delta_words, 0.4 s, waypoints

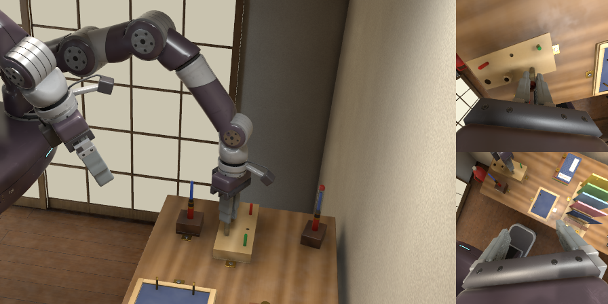R -202 548 917, 38 90 21, 47 1 -88, 94. L 58 808 1148, 0 100 0, -59 0 -81, 14. Base. Camera 898, 3 49 87, 100 -7 0

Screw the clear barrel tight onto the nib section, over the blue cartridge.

L left 9 up 47 away 6 tipaway 0 close 4 B500500500
